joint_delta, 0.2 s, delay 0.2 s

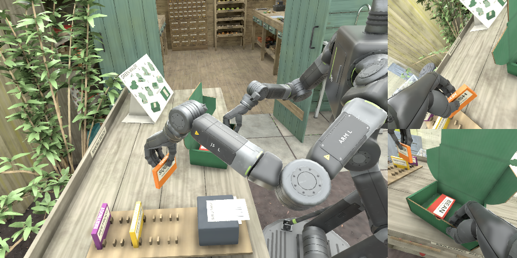R joints 22 30 -44 115 29 -64 51, 409 -34 919, -7 42 -90, 98 19 1, 0, tips 16 39 124, 22 52 126, 4 50 125, -12 47 121, -28 49 109. L joints 46 48 -32 89 57 -71 5, 562 332 1030, 3 0 -100, -96 27 -3, 9, tips 16 -32 124, 21 -57 125, 4 -56 126, -12 -54 122, -27 -54 109. Torso joints 393. Base. Camera 264 904 1519, 28 -81 -51, -96 -29 -5

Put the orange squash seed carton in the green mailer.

R496498495494496502499500t502535481i496477488m500493496r501497498l500500500 L503504484561597444389491t499488496i499506498m500502499r500503499l500501499 B500500500
